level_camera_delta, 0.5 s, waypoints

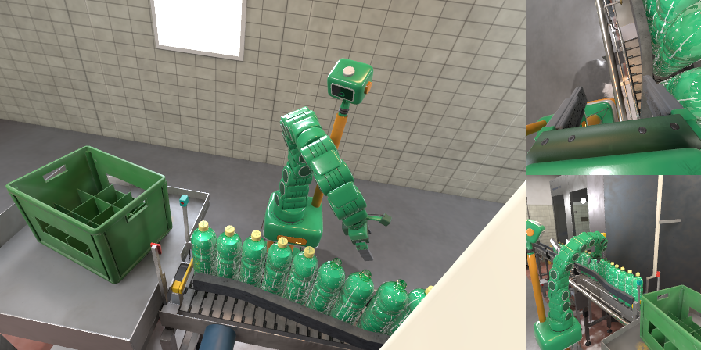R 413 683 581, 56 83 2, -19 15 -97, 89. Camera 975, 6 60 80, 99 -10 0

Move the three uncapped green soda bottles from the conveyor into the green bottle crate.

R465460495489534501492
